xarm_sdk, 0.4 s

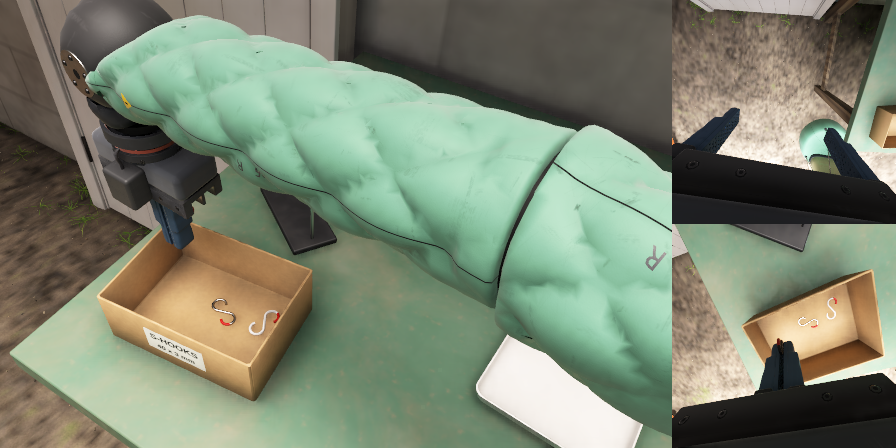R 623 217 106, 4 -1 -100, 11 -99 1, 2. L 649 606 274, 0 0 -100, 0 -100 0, 110. Camera 419 -162 545, 53 44 -72, 66 -75 3
right.set_servo_cartesian([623.4, 217.3, 106.2, 179.4, -2.0, 6.3])
right.set_gripper_position(19)
left.set_servo_cartesian([648.7, 605.8, 273.6, 179.9, 0.0, 0.0])
left.set_gripper_position(850)

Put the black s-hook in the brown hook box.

right.set_servo_cartesian([606.3, 213.7, 40.5, 179.8, 0.0, 8.3])
right.set_gripper_position(0)
left.set_servo_cartesian([649.0, 606.0, 273.2, 180.0, 0.0, 0.0])
